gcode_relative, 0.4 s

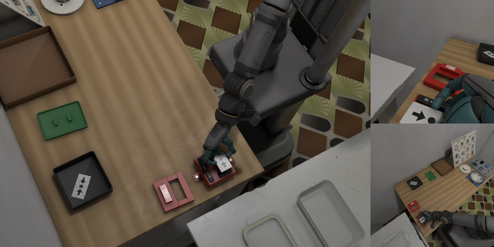R 387 293 59, -7 58 -81, 100 -1 -9, 18, tips 14 17 91, 15 59 92, 5 38 52. Base. Camera 794 589 1232, -29 -34 -90, -87 48 10

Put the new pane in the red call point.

G91 G1 X-0.1 Y0.2 Z-0.5 A0.0 B0.0 C0.0 S3.3
M100 (thumb) 0.0 -1.5 0.5
M100 (index) -0.4 1.0 0.5
